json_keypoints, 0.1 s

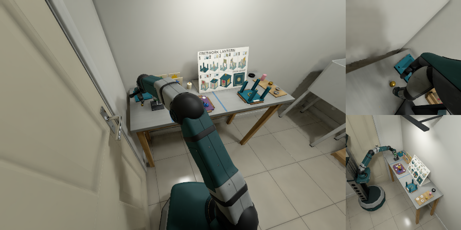R 604 482 59, -1 0 -100, 76 65 -1, 16, tips 15 25 124, 15 68 126, 6 43 74. Base. Head 8 49. Camera 17 184 622, 65 9 -76, 13 -99 0
{"arm": {"points": [604.7, 482.2, 179.0, 590.5, 470.2, 59.1, 617.7, 493.2, 58.9], "thumb": [15.1, 25.3, 124.2], "index": [15.3, 68.4, 125.6], "middle": [6.5, 43.4, 73.9]}, "base": [0.0, 0.0, 0.000], "head": [0.133, 0.855]}

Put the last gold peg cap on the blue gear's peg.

{"arm": {"points": [613.3, 488.1, 174.8, 599.7, 476.7, 54.8, 627.3, 500.0, 54.9], "thumb": [15.3, 24.8, 124.2], "index": [15.2, 68.6, 125.6], "middle": [6.4, 43.5, 73.5]}}
